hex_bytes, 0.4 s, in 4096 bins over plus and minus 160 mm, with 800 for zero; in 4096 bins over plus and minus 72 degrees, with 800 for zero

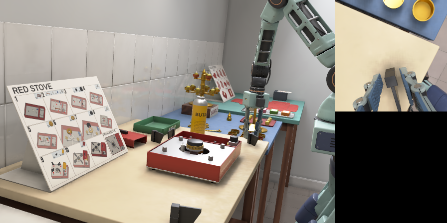R 396 372 1531, -1 100 0, 96 1 26, 37. Base. Camera 1236, 2 19 98, 100 -8 0

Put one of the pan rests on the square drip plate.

7FF80180B800800800EFE800800800
